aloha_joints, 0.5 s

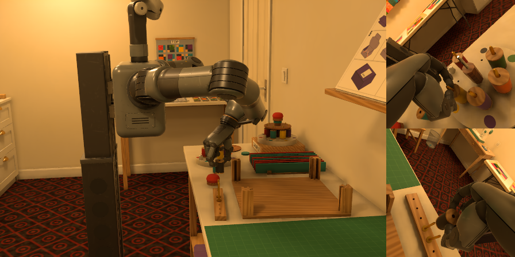R joints 82 70 -96 121 -71 96 35, 297 -186 141, 0 1 -100, -88 -48 0, 13, tips 17 25 108, 26 65 109, 6 45 64, -13 42 57. L joints 75 68 -101 97 -69 91 27, 378 248 65, -3 1 -100, 98 -17 -3, 0, tips 17 -36 106, 24 -53 108, 6 -45 64, -14 -43 56. Torso joints 659. Base. Camera 72 -1464 560, 11 97 -22, 99 -11 -2
[1.309, 1.194, -1.754, 1.685, -1.212, 1.593, 0.466, 0.00, 0.017, -0.036, 0.106, 0.024, -0.053, 0.108, 0.006, -0.045, 0.064, -0.014, -0.043, 0.056, 1.429, 1.222, -1.670, 2.118, -1.241, 1.668, 0.614, 0.14, 0.017, 0.025, 0.108, 0.026, 0.065, 0.109, 0.006, 0.045, 0.064, -0.013, 0.042, 0.057, 0.659, 0.000, 0.000, 0.000]

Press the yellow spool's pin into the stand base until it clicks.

[1.296, 1.182, -1.761, 1.668, -1.215, 1.584, 0.453, 0.00, 0.019, -0.042, 0.105, 0.023, -0.047, 0.106, 0.006, -0.045, 0.064, -0.013, -0.043, 0.056, 1.399, 1.214, -1.692, 2.111, -1.290, 1.651, 0.595, 0.00, 0.018, 0.030, 0.106, 0.026, 0.058, 0.106, 0.006, 0.045, 0.064, -0.013, 0.041, 0.057, 0.659, 0.000, 0.000, 0.000]
